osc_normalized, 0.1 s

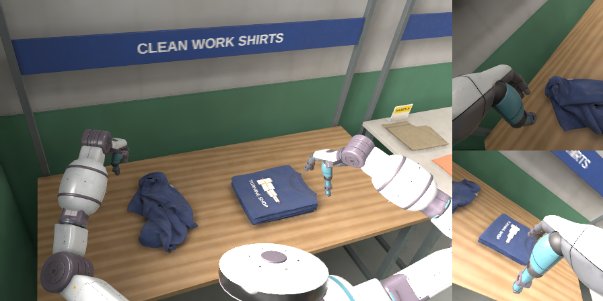R 588 -429 314, 0 0 -100, 100 0 0, 119, tips 21 -14 152, 30 130 154, 6 130 155. L 969 261 220, 6 -1 -100, -89 45 -6, 51, tips 21 -22 153, 30 -94 154, 6 -94 155. Base. Camera -255 331 1262, 72 -31 -62, -34 -94 8

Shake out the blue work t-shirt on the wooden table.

[0.000, 0.000, 0.000, 0.000, 0.000, 0.000, -1.00, 0.000, 0.000, 0.000, 0.000, 0.000, 0.000, 0.000, 0.000, 0.000, -0.067, 0.091, 0.013, 0.001, 0.015, -0.045, 0.14, 0.000, 0.000, 0.000, 0.000, 0.000, 0.000, 0.000, 0.000, 0.000, 0.000, 0.000, 0.000]
